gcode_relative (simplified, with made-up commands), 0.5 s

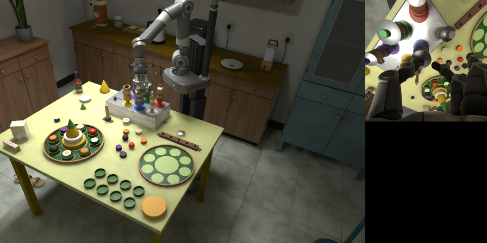R 415 40 1154, 2 6 -100, 30 95 7, 28, tips 0 -27 176, 30 103 173, 0 24 178, -30 103 172. Base. Camera 1183 1558 2133, -49 -63 -60, -82 56 8

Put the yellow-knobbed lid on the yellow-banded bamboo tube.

G91 G1 X-19.1 Y94.7 Z21.5 A-0.2 B-0.2 C-0.4 S30.5
M100 (thumb) 0.0 1.0 0.1
M100 (index) 0.0 11.7 -9.3
M100 (middle) 0.0 -1.1 0.0
M100 (ring) 0.0 11.0 -8.2
